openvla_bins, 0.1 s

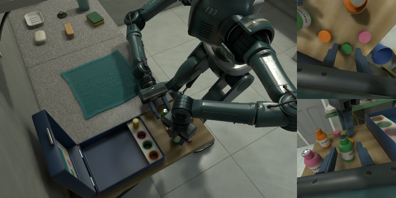R 61 57 947, 44 84 -31, -89 37 -27, 46. L 106 147 893, 1 58 81, 74 55 -40, 40. Base. Camera 837, 0 -59 -81

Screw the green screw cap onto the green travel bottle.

129 130 127 128 128 128 107 128 130 130 128 128 128 93 128 128 128
